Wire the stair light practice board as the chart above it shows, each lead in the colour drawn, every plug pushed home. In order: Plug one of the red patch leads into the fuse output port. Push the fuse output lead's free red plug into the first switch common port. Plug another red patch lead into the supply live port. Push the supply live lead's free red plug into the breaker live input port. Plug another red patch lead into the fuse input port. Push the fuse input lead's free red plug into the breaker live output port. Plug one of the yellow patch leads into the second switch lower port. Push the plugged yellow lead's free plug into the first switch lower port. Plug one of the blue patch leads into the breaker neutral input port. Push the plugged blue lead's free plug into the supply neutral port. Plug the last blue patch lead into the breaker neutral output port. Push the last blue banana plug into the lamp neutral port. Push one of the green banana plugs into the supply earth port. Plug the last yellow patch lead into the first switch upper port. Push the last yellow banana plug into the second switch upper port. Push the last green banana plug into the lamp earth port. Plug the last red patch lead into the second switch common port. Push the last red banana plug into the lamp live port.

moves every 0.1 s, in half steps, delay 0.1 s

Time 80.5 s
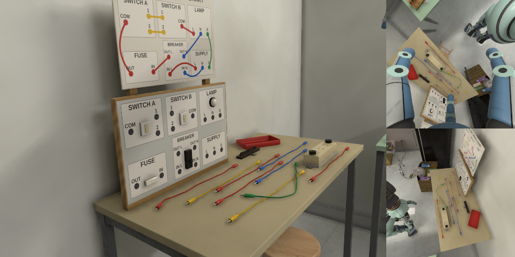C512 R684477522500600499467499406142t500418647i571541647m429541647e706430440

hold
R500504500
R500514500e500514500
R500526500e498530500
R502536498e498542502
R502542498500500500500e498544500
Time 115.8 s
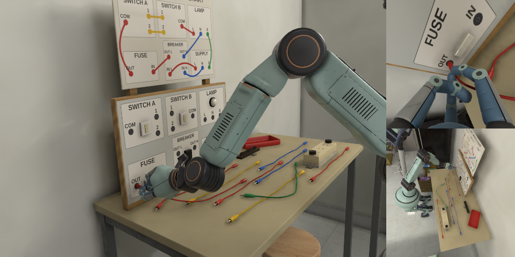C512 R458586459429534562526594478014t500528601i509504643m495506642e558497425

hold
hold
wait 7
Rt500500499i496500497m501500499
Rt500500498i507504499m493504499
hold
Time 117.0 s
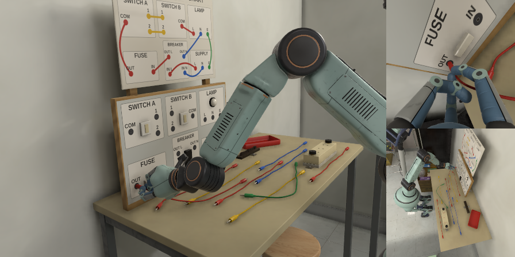C512 R458586459429534562526594478015t500528600i510504643m494506642e558497425

Ri507503499m493504499
Rt500500501i506503502m492503503
Ri501502503m496500504
Rt500500502i498500503m500498503
Ri497499502m501498502
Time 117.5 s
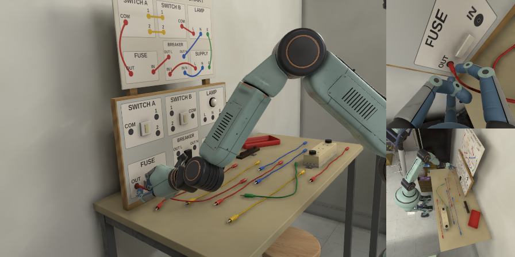C512 R458586460429534562526594478028t500528600i517509644m484510644e558497426

Rt500501502i498499502m500499502
Rm499500502
hold
Rm500500501
R500496498
R507482495500500502500
R515466490497502506500
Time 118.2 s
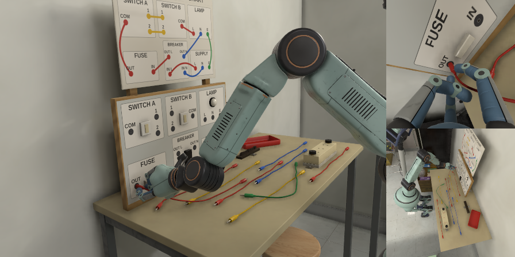C512 R458585460429534562526594478027t500529602i515508647m485509647e558497425

R532456481495510506500
R550454479491518505500
R570472507490532501500
R582494543488544499500
R581508557486552497500
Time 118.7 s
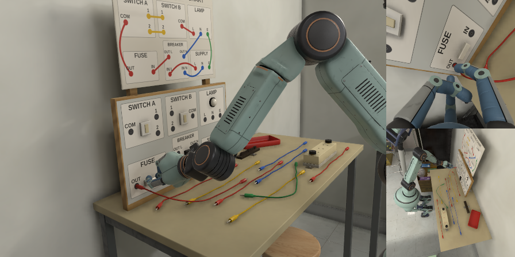C512 R469575458437535569519593470026t500529602i515508647m485509647e567490423

R570512558488554497500
R562514557488554497500
R555512550488550497500
R542510539490542499500
R529508527492530499500
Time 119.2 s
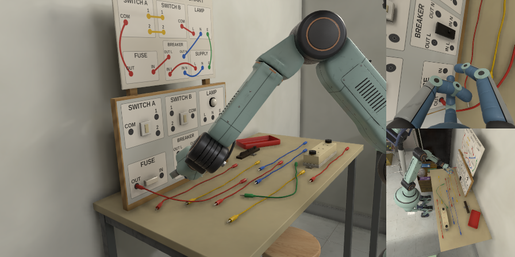C512 R489578473475545586502589454026t500529602i515508647m485509647e567490425

R516504516494518499500
hold
R500500502
hold
hold
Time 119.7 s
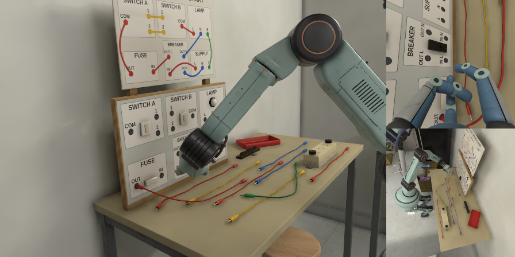C512 R493579477488549586495587450026t500529602i515508647m485509647e566491426

hold
R516502506500502498500
R533506513498508496500
R548508519494520497500
R558510522490530499500
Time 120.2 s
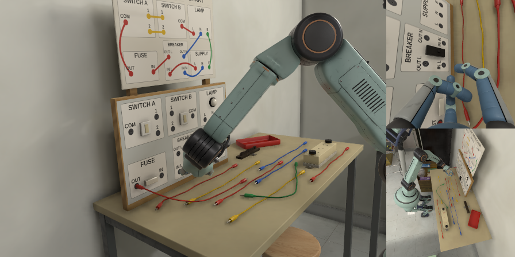C512 R498580479493550586494586450026t500529602i515508647m485509647e567490426

R562510525486538503500
R562510526483544504500
R558510526483546504500
R554512524483546504500
R554516524483546504500
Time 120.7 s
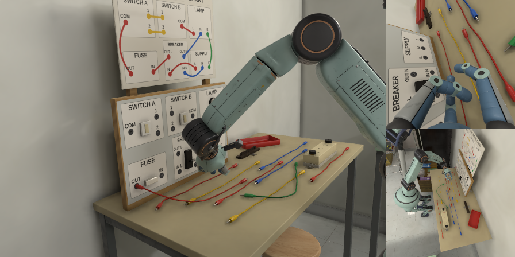C512 R515583486522561576471578445026t500529602i515508647m485509647e569490430

R554520524484546502500
R544528521484540500500
R533536515486532497500
R517538508490520495500
R506530503494510495500
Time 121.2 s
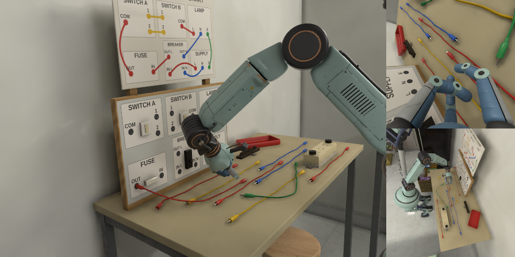C512 R528591490546570554452571449026t500529602i515508647m485509647e566494437

R502516502
R500506500
hold
hold
hold
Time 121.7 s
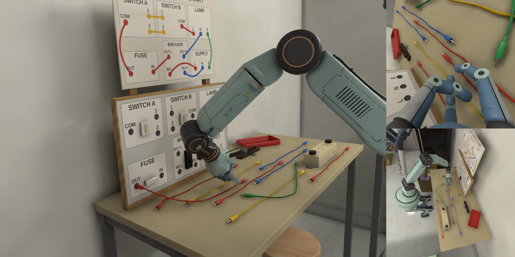C512 R528594491549571551452571449026t500529602i515508647m485509647e564497439

hold
R511506511
R522512522
R527514527500502500500
R525516527
R516520518
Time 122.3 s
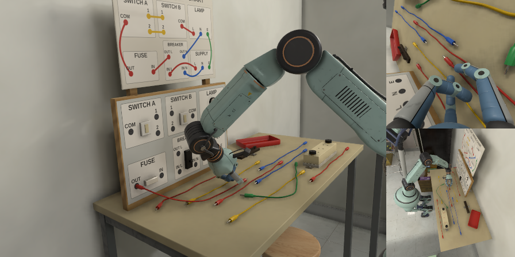C512 R532596494549571551451571449026t500529602i515508647m485509647e565497440

R507526507
R502524500
R500520500
R500516502i501504501m500504501
R502514502i501510502m500509502
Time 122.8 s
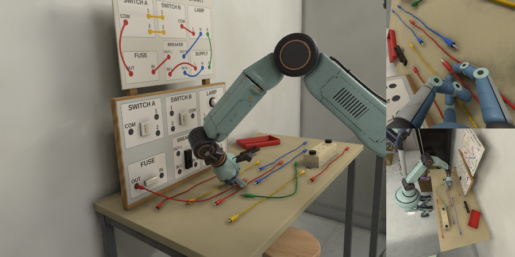C512 R534601496549571551451571449024t500529602i515504645m485504645e563498442

Ri501515504m499515504
Ri503517504m498516504
Rt500499499i488506500m512506500
Rt500499498i483497491m517497491
hold
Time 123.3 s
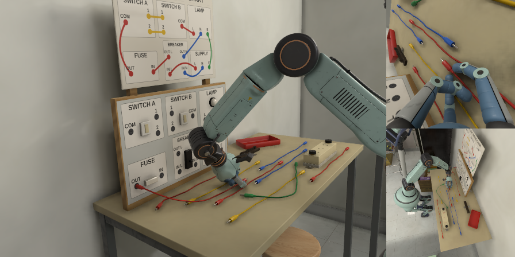C512 R534601496549571551451571449023t500529602i514504646m486504646e563498442

Ri491500495m508500495
Ri491503497m508503497
Rt500500501i491503497
Rt500501502i490503496m509502497
Ri490502496
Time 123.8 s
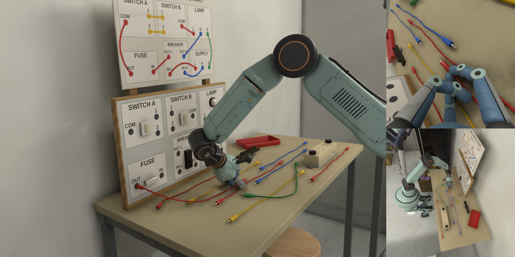C512 R534602496549571551451571449013t500528600i508501642m492501642e563499442

Rm508502497
Rt500499498
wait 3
R500486502502498504500
R498464500501494506500
R483444486497484508500t500501501i489500495m509500496
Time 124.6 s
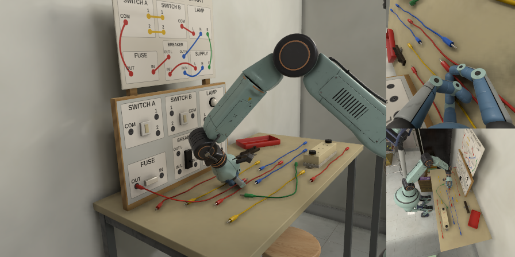C512 R534601497548571551450570449013t500528600i508502643m492502642e564498442

R463434472495472510500i488498493m512498493
R446432462491460509500t500501502i487498492m513498492
R434434455489450507500i486498492m514497492
R431438453489446505500t500499499i486498492
R431442451492446503500t500499497i485498491m515497491
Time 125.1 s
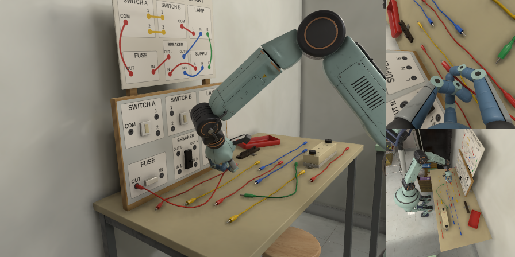C512 R522584489526578558464563431014t500529602i507502642m492503642e576487434

R435448453494446503500
R434448455496444504500
R434450455498446502500
R432452455500446500500
R432452455502446500500
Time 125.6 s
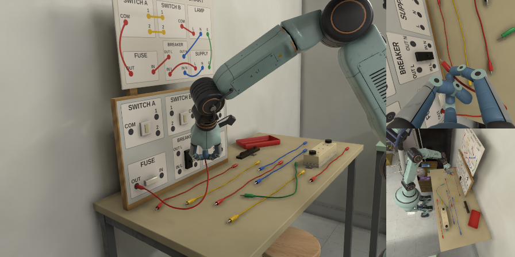C512 R503569476493581558503559419013t500528599i507502642m493503642e585481428

R430450455506446501500
R427446452508444503500
R423446452510446503500
R421446452512450505500
R420448456512456505500
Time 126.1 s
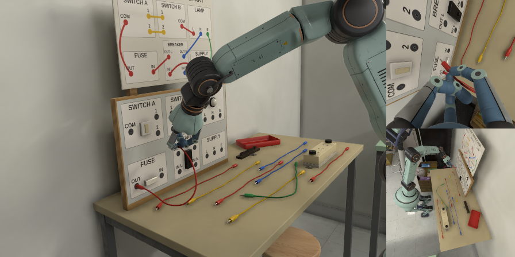C512 R482555462464578552541563434012t500527599i507502642m493503642e587479426

R427456468512466505500
R441470486509478507500
R460484500
R475494507502496504500
R489500507
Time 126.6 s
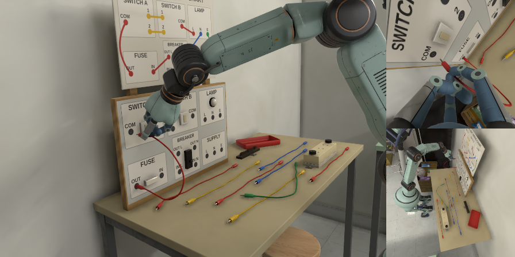C512 R464545455448571547554570453013t500528599i507502642m493503642e582481425

hold
hold
hold
hold
hold
R498498504504502502500
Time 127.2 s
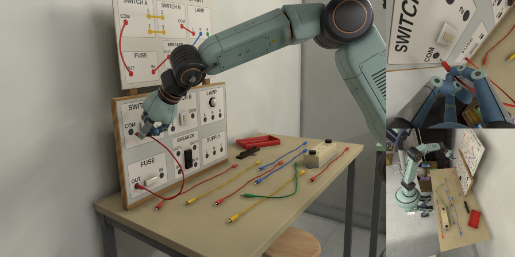C512 R463545456447571546553571454013t500528599i507502642m493503642e581482425

R495498506505502507500
R493500505504502504500
R491498505
R491498507
R493500507
